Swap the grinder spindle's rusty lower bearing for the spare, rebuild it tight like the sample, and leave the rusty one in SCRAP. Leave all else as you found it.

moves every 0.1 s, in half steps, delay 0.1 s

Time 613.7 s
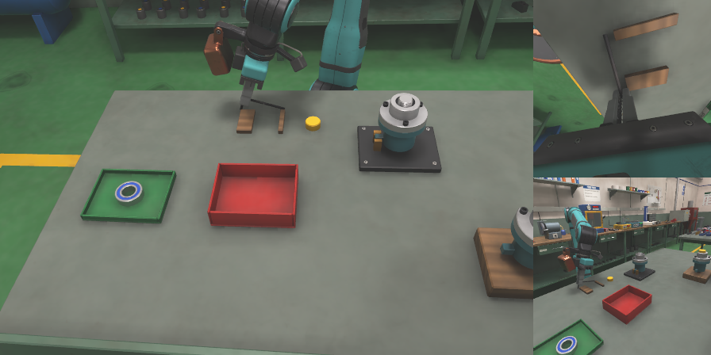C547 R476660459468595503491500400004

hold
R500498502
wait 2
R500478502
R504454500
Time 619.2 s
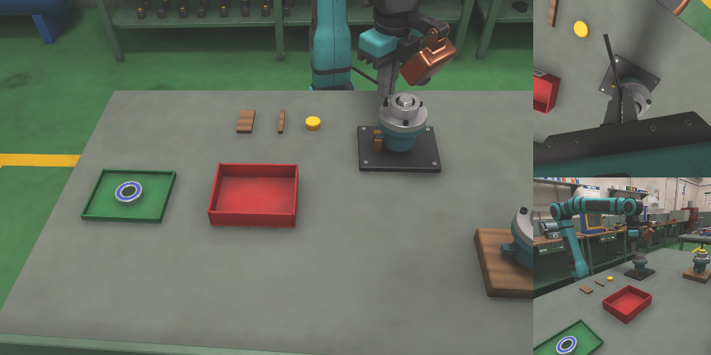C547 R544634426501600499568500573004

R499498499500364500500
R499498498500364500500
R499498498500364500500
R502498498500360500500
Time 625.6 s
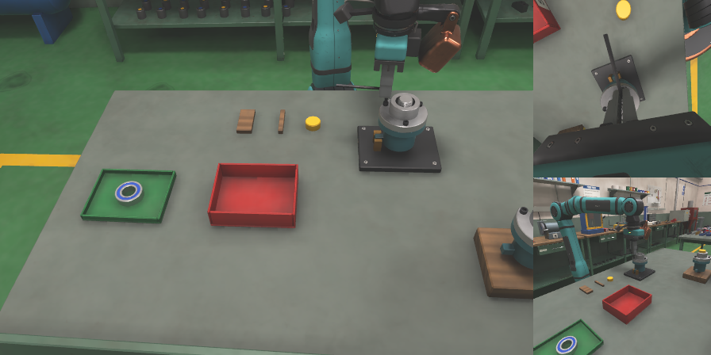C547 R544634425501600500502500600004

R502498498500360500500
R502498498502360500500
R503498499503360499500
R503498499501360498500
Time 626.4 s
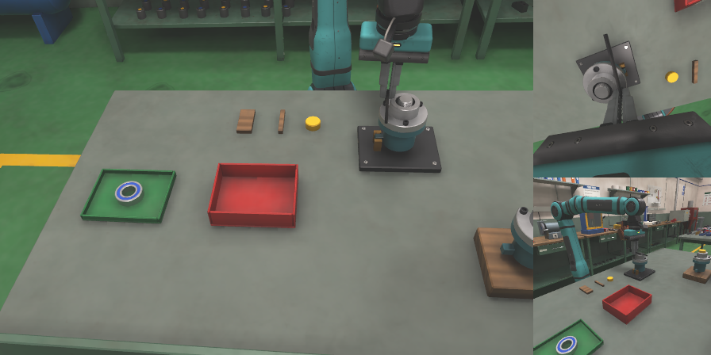C547 R545633424500600502401500515004

R498486502500582500500
R496494503500620500500
R497496503500636500500
R496498505498640501500
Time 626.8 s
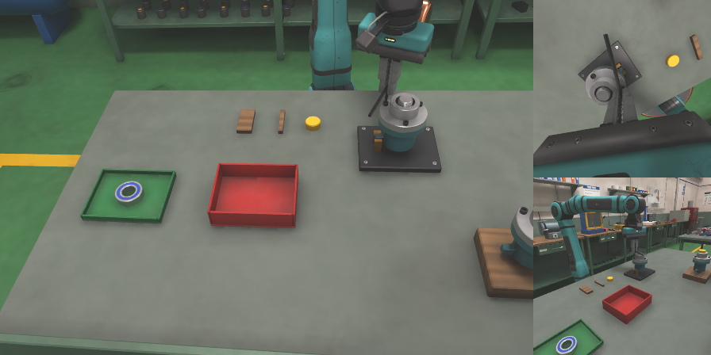C547 R544632425501600502418500557004

R497498505498640501500
R498500506498638499500
R499500506498636499500
R500498506500636500500
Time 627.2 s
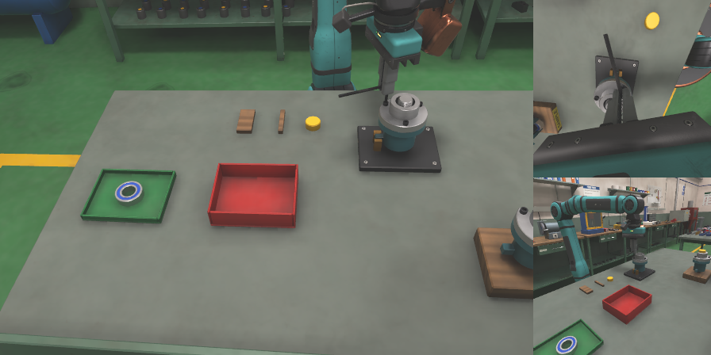C547 R544632425502600500495500600004

R502498506500636500500
R503498506500638500500
R502498506500638500500
R503498505498636501500
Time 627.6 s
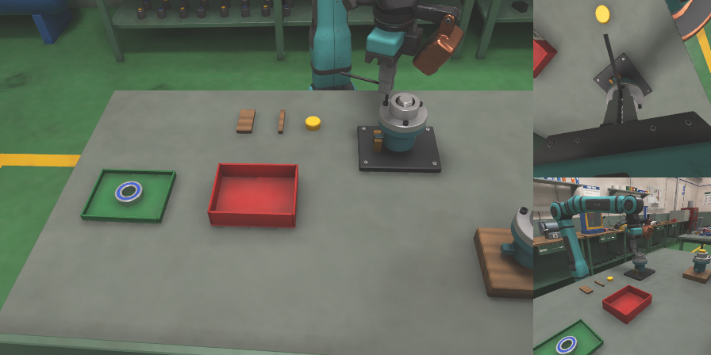C547 R544632426501600499560500580004

R503500506499636501500
R504500505500636500500
R505498504500638500500
R504498501500638500500
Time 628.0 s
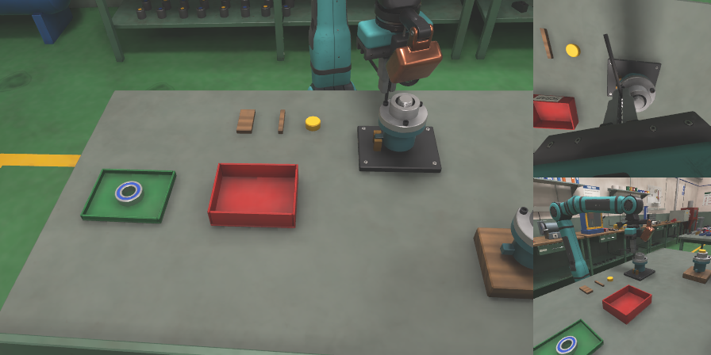C547 R545632426500600499599500512004

R504498500500638500500
R504500499500636500500
R504500500500636500500
R502498499500636500500
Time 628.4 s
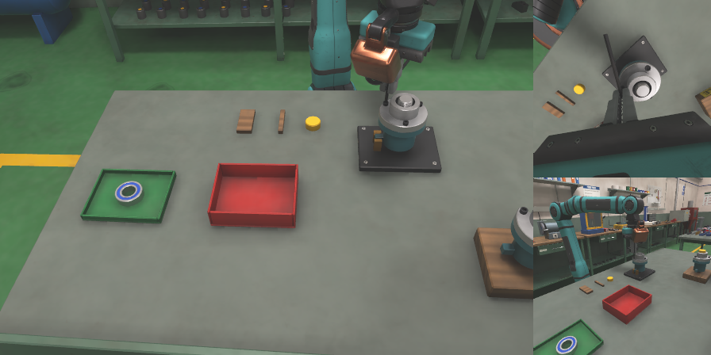C547 R545632426499600499571500430004

R501498499500638500500
R501498498500638500500
R501500498502638501500
R500498498502638500500
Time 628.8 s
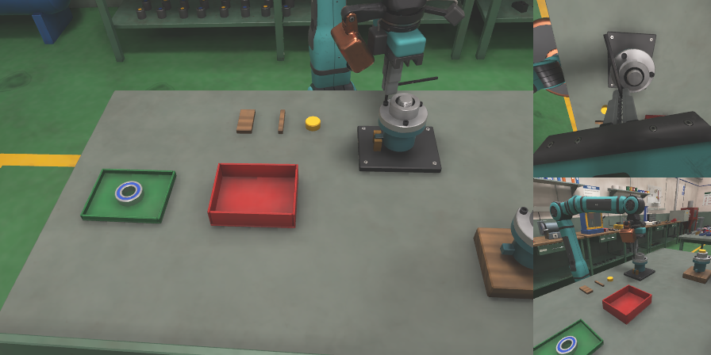C547 R546632425499600500508500400004

R500498498500640500500
R500502498500614500500
R498508501500570500500
R498508501
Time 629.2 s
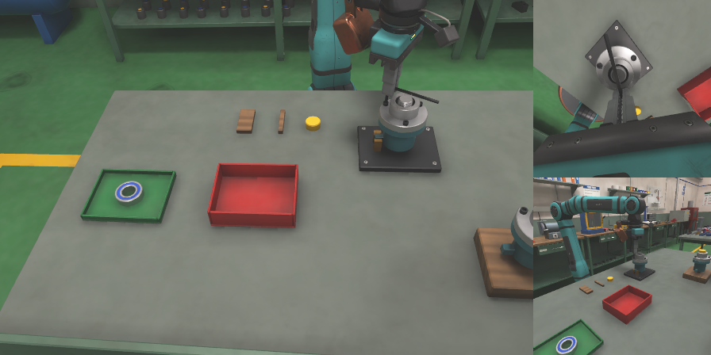C547 R546633425499600501439500421004

hold
hold
R500500503
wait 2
R500498503500454500500
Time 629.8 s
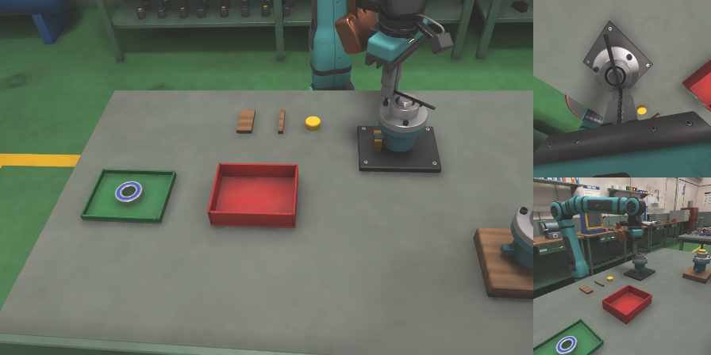C547 R545634425499600501433500425004

R501498504500408500500
R502498506500374500500
R501498506498364501500
R500498506498360501500
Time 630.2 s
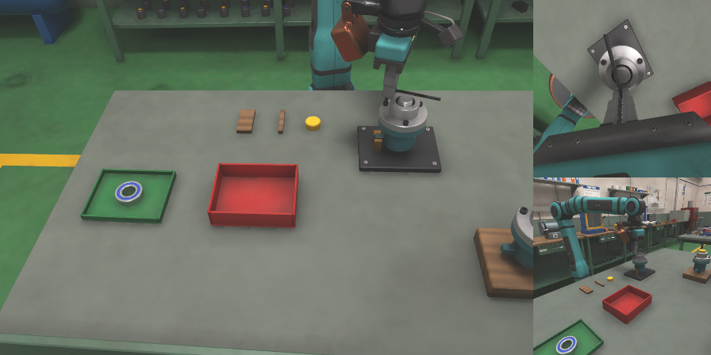C547 R546634425499600501478500402004

R499498506500358500500
R497498506500358500500
R496498505500360500500
R497498505500362500500
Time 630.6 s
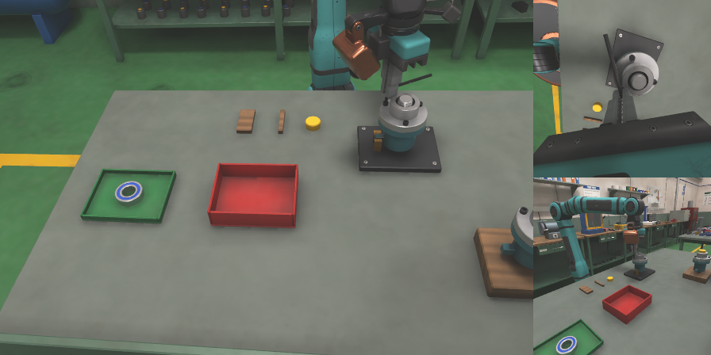C547 R546634426499600500548500412004

R496498505500364500500
R495498504500364500500
R496498502499364498500
R496498501500366500500
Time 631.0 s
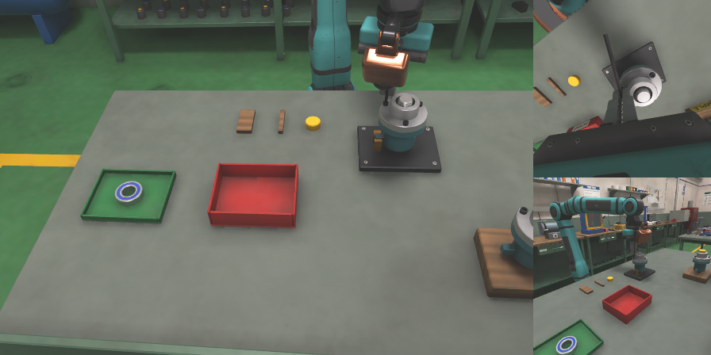C547 R545634426499600499597500474004

R496498500500366500500
R496498499500364500500
R498498499500362500500
R498498499500360500500
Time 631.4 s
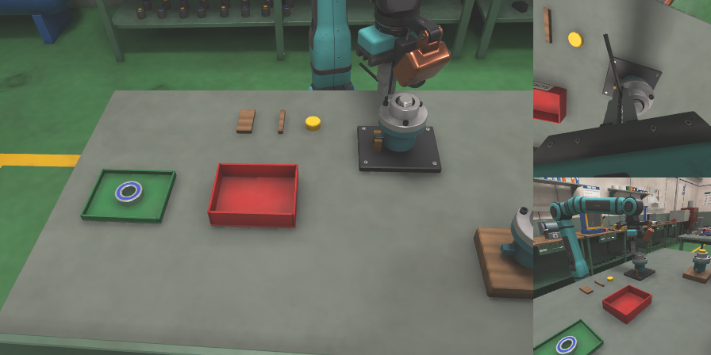C547 R544634426500600499581500559004

R499498499500360500500
R499498498500358497500
R499498498501360497500
R502498498500360500500
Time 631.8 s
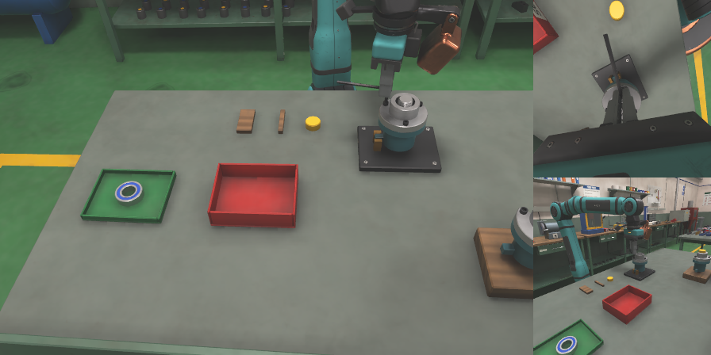C547 R544634425501600500522500598004

R502498498500360500500
R502498498500358500500
R503498499500358500500
R503498499500360500500
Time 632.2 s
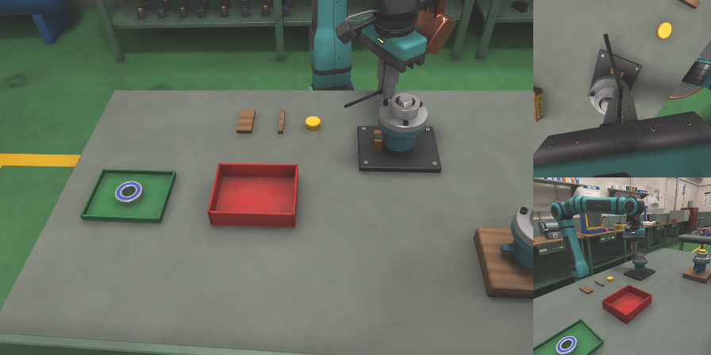C547 R544634425501600501444500583004

R504498502500362500500
R503492501500398500500
R501484502501450502500
R498482502500522500500
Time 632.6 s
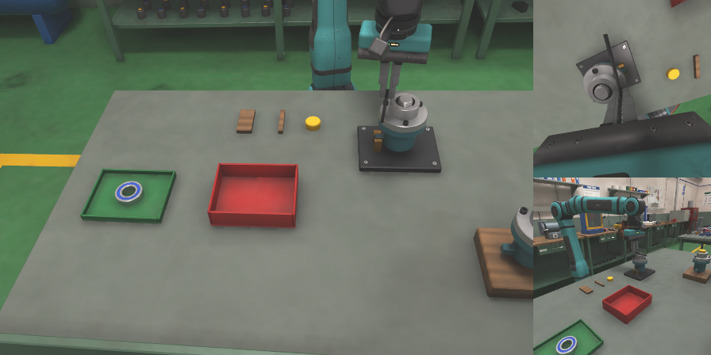C547 R545633424501600501402500519004

R498486502500582500500
R496492503500620500500
R497496503500636500500
R498498505500640500500
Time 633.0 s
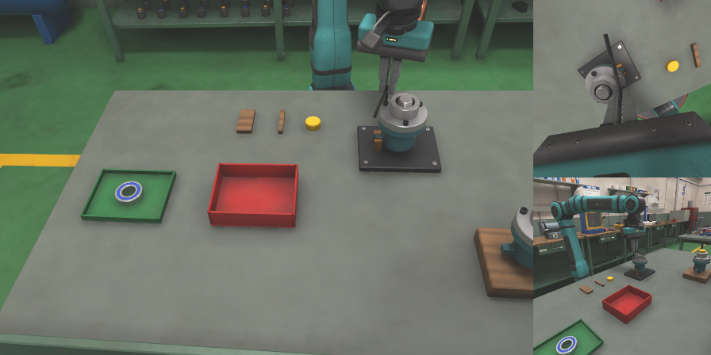C547 R544631425501600501412500548004

R498500507500640500500
R498500506498638499500
R497498505498636499500
R498498506498636499500
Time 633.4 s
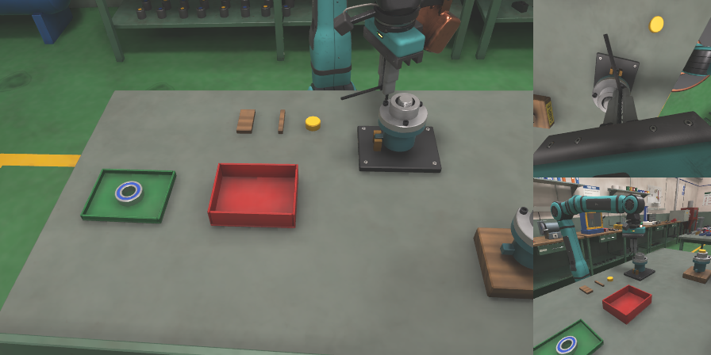C547 R544632425501600501475500597004

R502498506500636500500
R503498506500638500500
R502498506500638500500
R503498505500636500500
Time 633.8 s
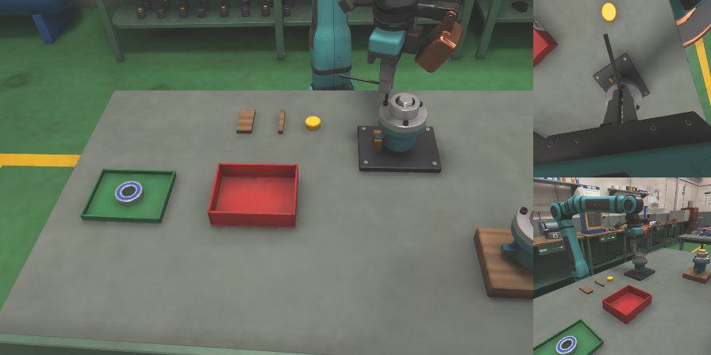C547 R544632426501600499552500585004

R503500506500636500500
R505500503500636500500
R505500504500638500500
R504498501500638502500
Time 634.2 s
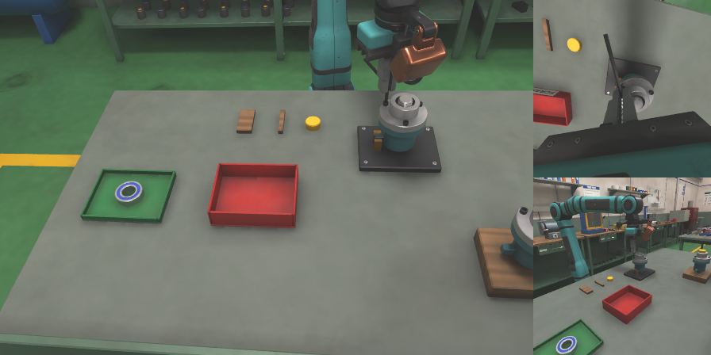C547 R545632426501600499598500522004

R504498502500638502500
R504498499500636500500
R504500499500636500500
R502498499500636500500
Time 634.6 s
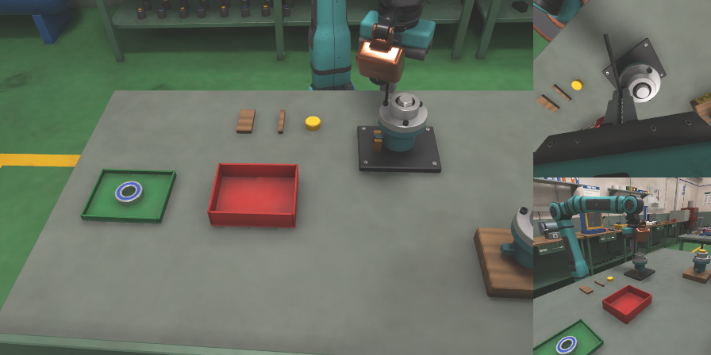C547 R545632426499600499578500437004

R501498499500638500500
R501498498500638500500
R501500498500638500500
R500500498500638500500
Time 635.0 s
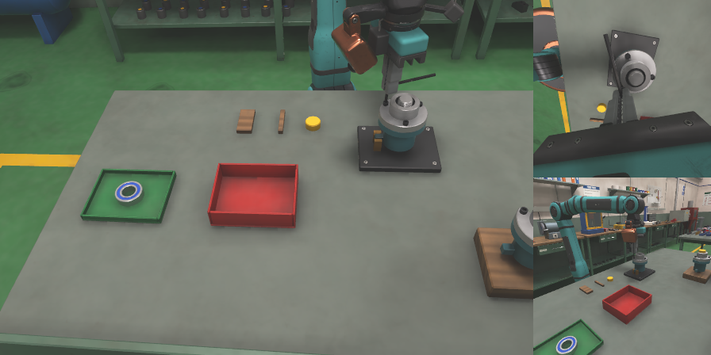C547 R546632425499600500508500400004

R500498498500640500500
R500502500502614500500
R498506501502570499500
R498508501
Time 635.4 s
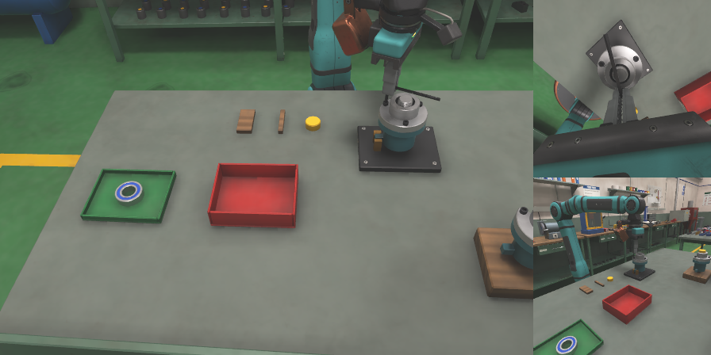C547 R546632425499600501444500417004

hold
hold
hold
R500500503500492500500
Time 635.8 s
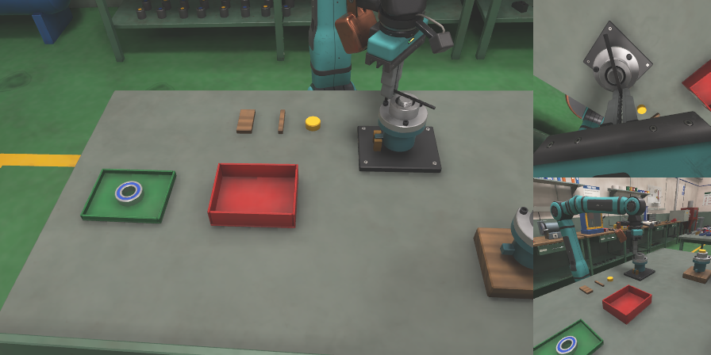C547 R545633425499600501433501425004

R501500504500454500500
R501498504498410501500
R502498506498378501500
R501498506500364500500
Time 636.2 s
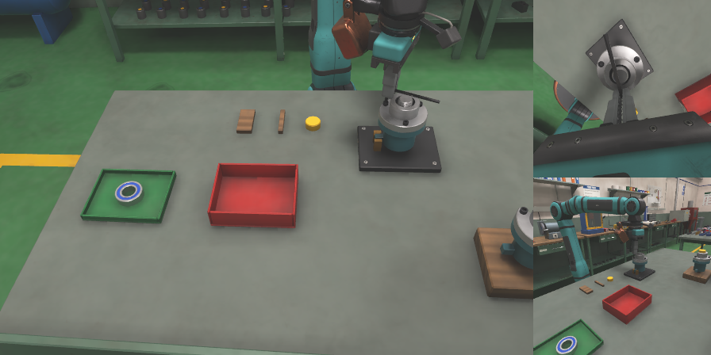C547 R546634425499600501460500409004

R500498506500360500500
R499498506500360500500
R497498506500360500500
R498498506500360500500
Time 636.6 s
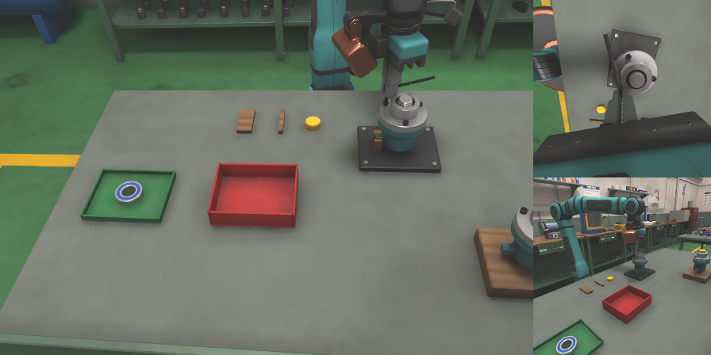C547 R546634426499600500539500408004

R497498505500360500500
R496498505498362499500
R495498504499364498500
R496498502500366500500
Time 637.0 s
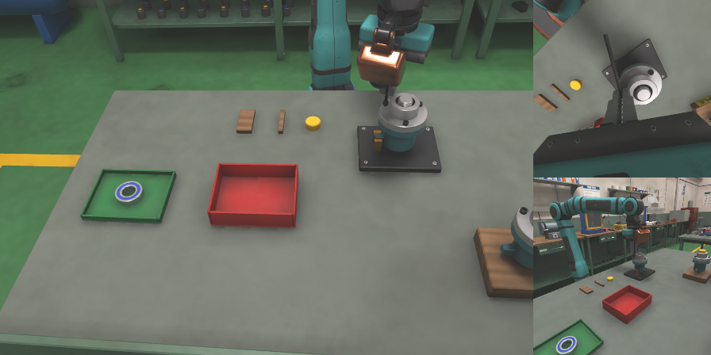C547 R545633426499600499594500465004

R496498501500366500500
R496498500500366500500
R496498499500364500500
R498498499500362500500
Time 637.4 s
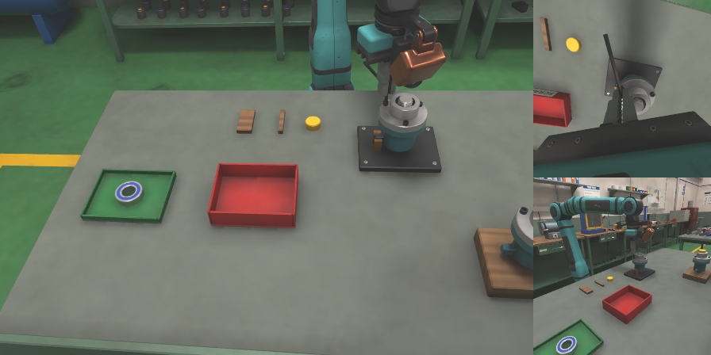C547 R544633426500600499591500541004

R498498499500360500500
R499498499500358500500
R499498498500358500500
R499498498500358500500
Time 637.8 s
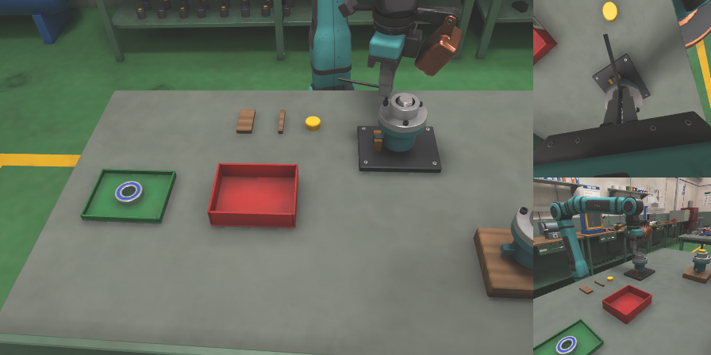C547 R544633426501600499532500595004

R502498498502360500500
R502498498502360500500
R502498498502360500500
R503498499500360500500
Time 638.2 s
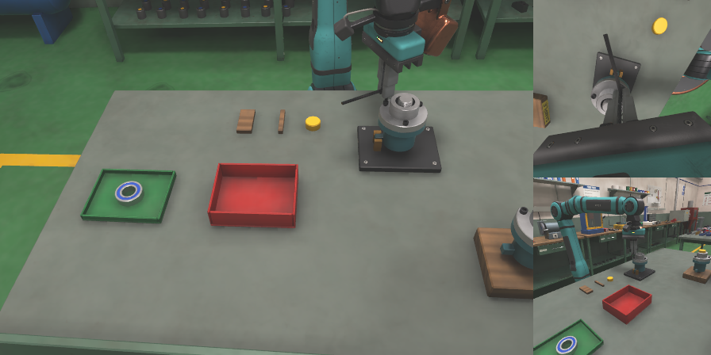C547 R544633425501600501443500582004

R504498501500360500500
R504498502500360500500
R503492501500398500500
R501484502502452499500
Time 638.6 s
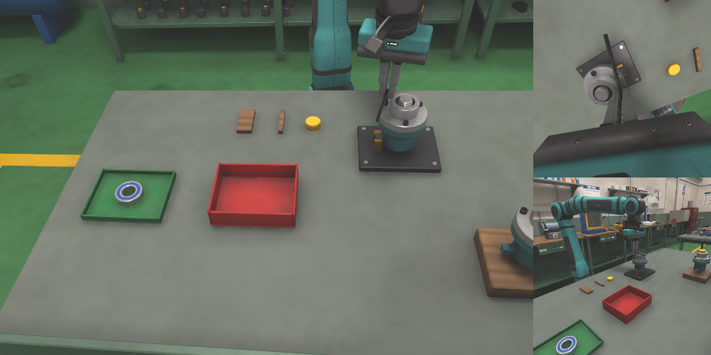C547 R545633424500600501403500526004

R498482502500522500500
R498486502500582500500
R496492503500620500500
R497496503500636500500
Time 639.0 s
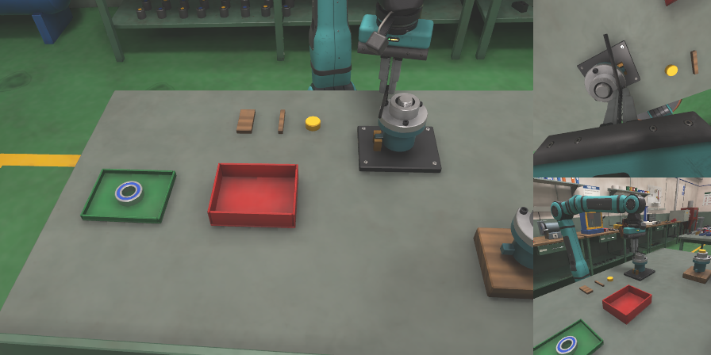C547 R544631425500600501408500539004

R497498504500640500500
R498500507498638501500
R498500506498638499500
R499498506498636499500
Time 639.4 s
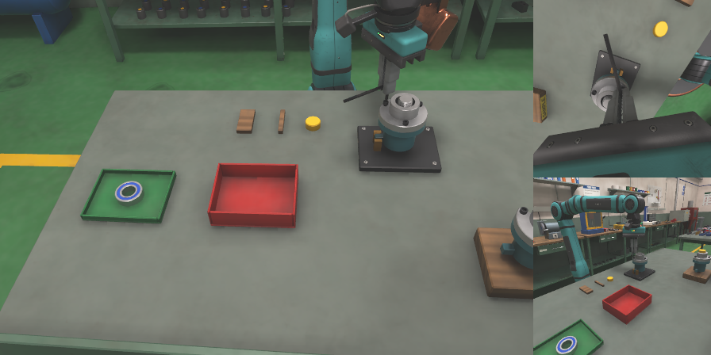C547 R544631425501600501475500597004

R500498506498638499500
R500498506500636500500
R501498506500636500500
R502498506500636500500
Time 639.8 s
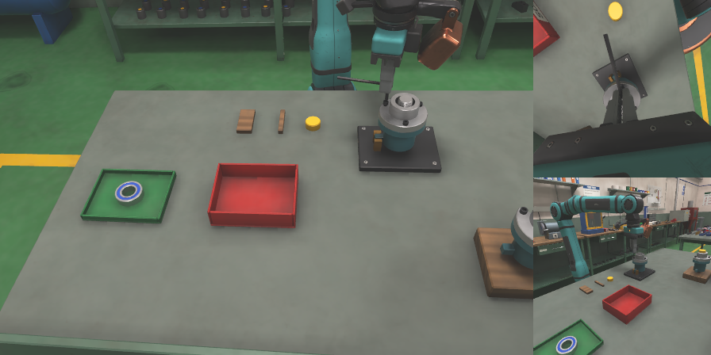C547 R544631426501600499543500590004

R503498505500638500500
R504500504500638500500
R505500504500638500500
R505500504499636502500
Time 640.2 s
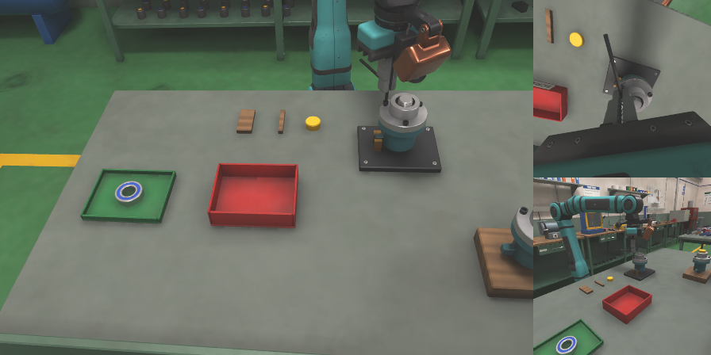C547 R545632426501600499598500522004

R503498503500636502500
R504498502500636500500
R504498499500638500500
R504498499500638500500
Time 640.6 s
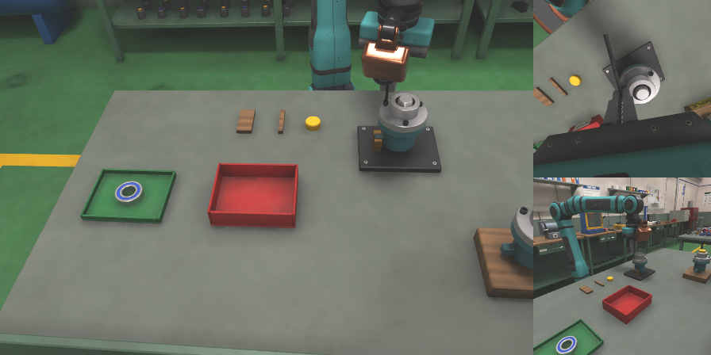C547 R545632426499600499584500445004

R502498499500638500500
R501500499500638500500
R501500498500636500500
R501500498500636500500
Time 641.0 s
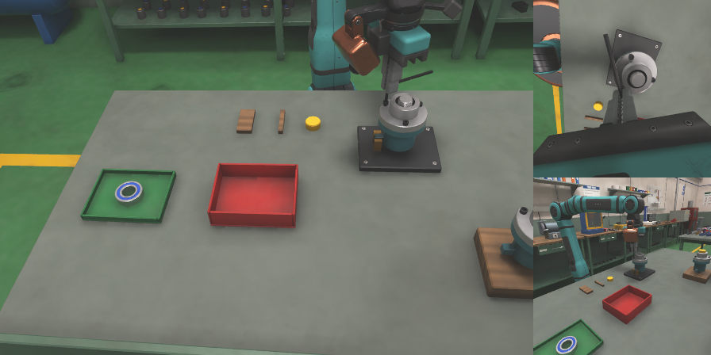C547 R546632426499600500518500402004

R500498498500638500500
R500498498500640500500
R500502498502614500500
R498506501502570499500
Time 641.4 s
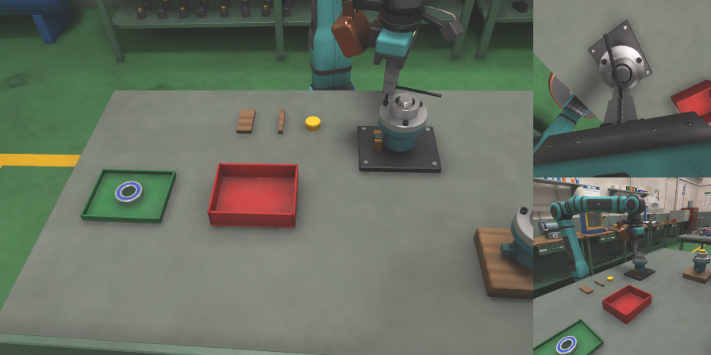C547 R546632425499600501444500417004

R498508501
hold
hold
hold
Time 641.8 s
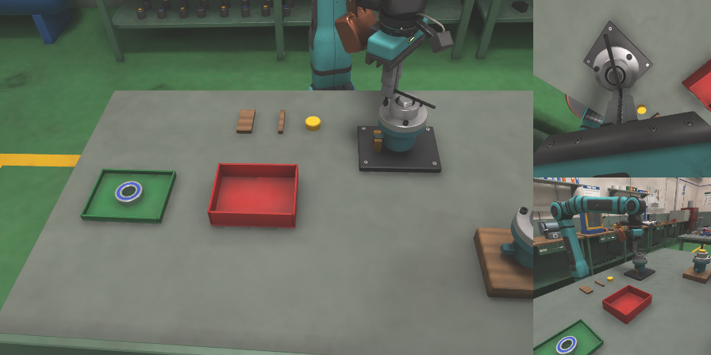C547 R545633425499600501433501425004

R500498503499492501500
R501498504499454501500
R501498504500410500500
R502498506500378500500
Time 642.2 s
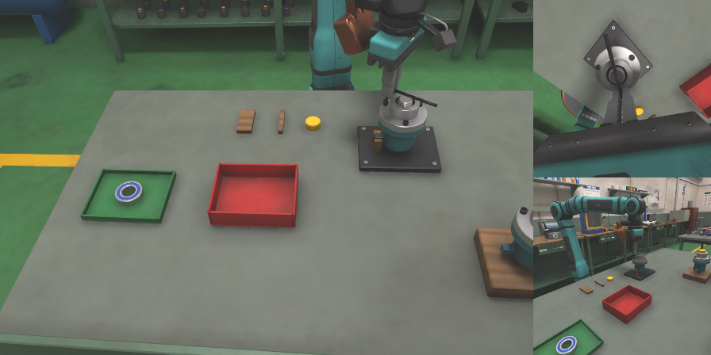C547 R546633425499600501451500413004

R501498506500364500500
R500498506500362500500
R499498506500360500500
R497498506500360500500
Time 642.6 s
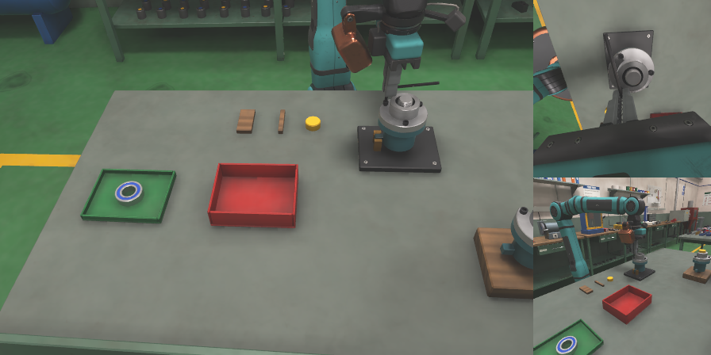C547 R546633426499600500519500402004

R498498506498358499500
R497498505498360499500
R496498505500364500500
R497498502500366500500
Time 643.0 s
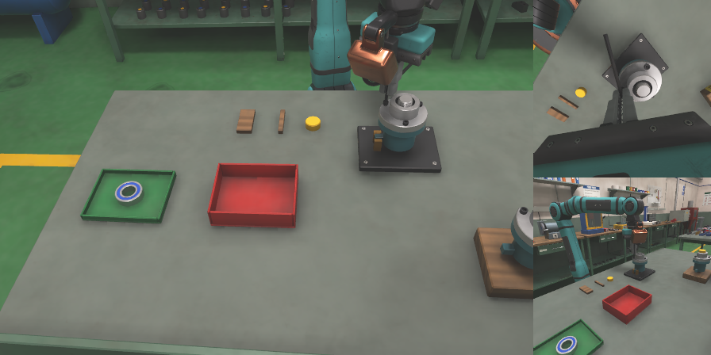C547 R545633426499600499585500447004

R496498502500366500500
R496498501500366500500
R496498500500366498500
R496498499500364498500
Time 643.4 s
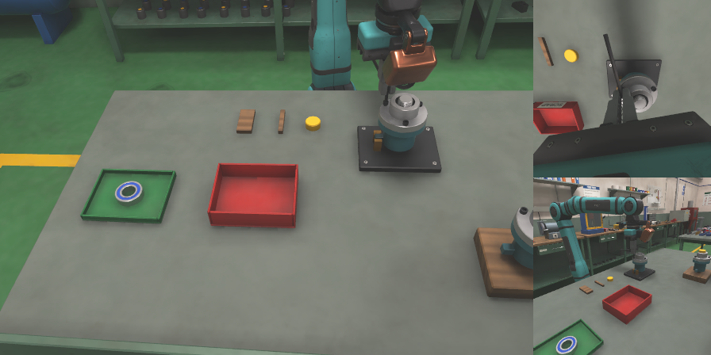C547 R544633426500600499595500532004

R498498499500362500500
R498498499500360500500
R499498499500358500500
R499498498500358500500
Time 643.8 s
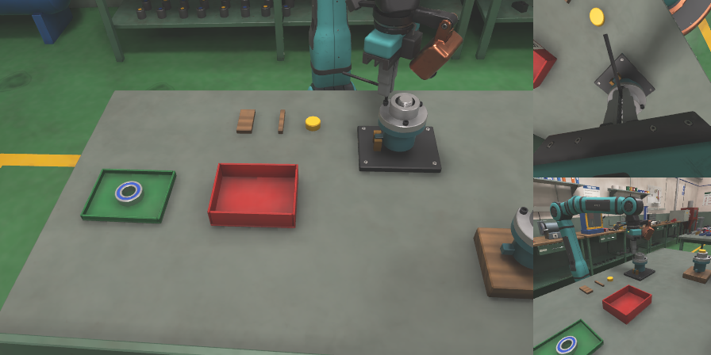C547 R544633426501600499551500586004

R499498498500358500500
R502498498500360500500
R502498498502360500500
R502498498502360500500
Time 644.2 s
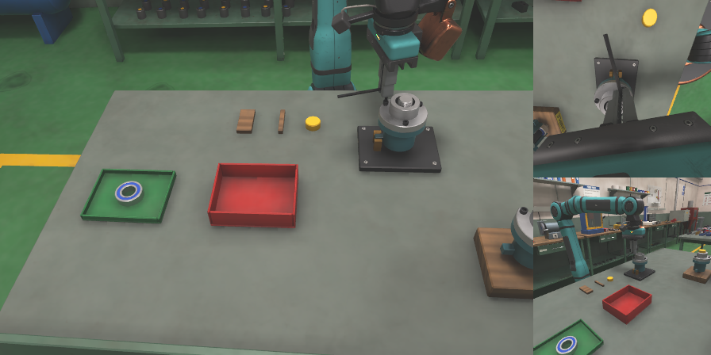C547 R544633425501600500471500596004

R503498499500358500500
R504498501500358500500
R504498501500360500500
R503498501500392500500
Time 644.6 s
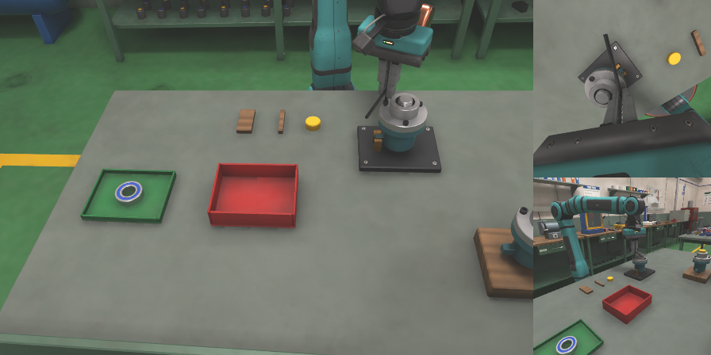C547 R545633425501600501410500544004

R503498501500436500500
hold
R500498502
hold
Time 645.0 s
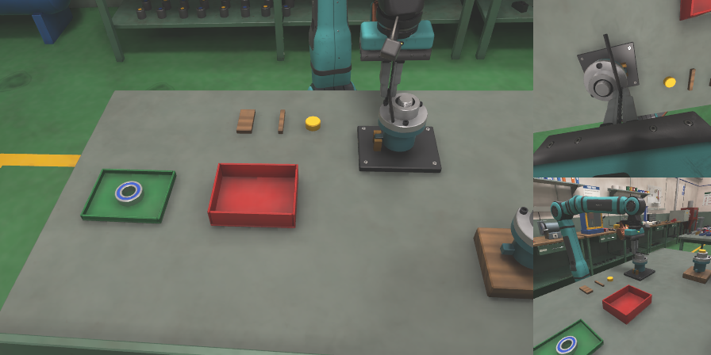C547 R545633424500600501400500507004

hold
R500484502500508500500
R500470502500522500500
R498470502500560500500
R496480502500600500500
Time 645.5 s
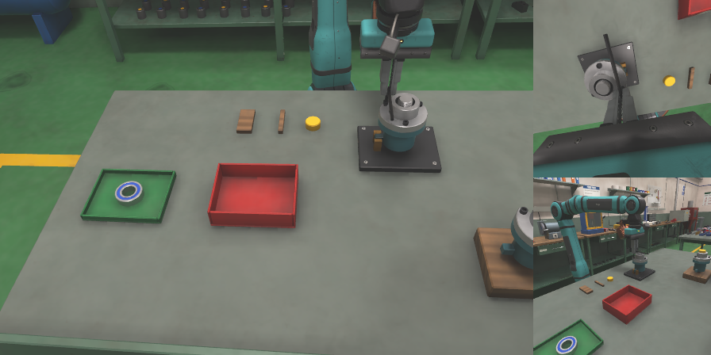C547 R545631425500600501401500511004

R495490503500628500500
R495492504500638500500
R493494500500640500500
R490494496499640499500
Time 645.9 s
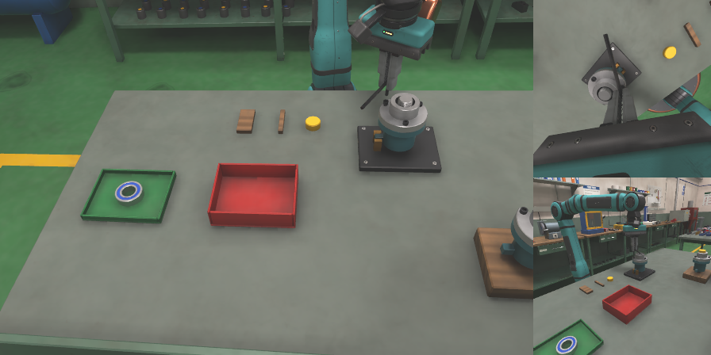C547 R544629425501600501435500576004

R488494489498642499500
R487494486498642499500
R490494478500642500500
R493496472500642500500
